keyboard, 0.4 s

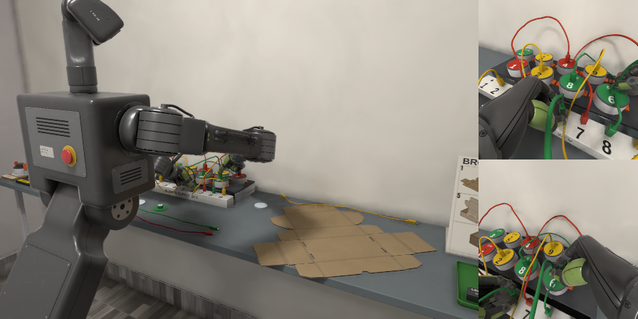R -72 426 1404, -60 74 30, 41 -3 91, 0, tips 18 38 125, 17 53 126, 6 45 63, -10 43 56, -22 42 51. L -191 486 1390, 59 78 21, 23 9 -97, 9, tips 15 -30 124, 15 -64 125, 7 -44 74, -10 -40 66, -21 -39 59. Base. Camera 1339, 0 26 97, 100 0 0

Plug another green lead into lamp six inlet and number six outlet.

R> a3 r3 w1 k1 e2 j1 z11 thumb -3 -30 8 index -4 33 8 middle 0 -1 7 ring 0 -2 7 little 1 -2 4
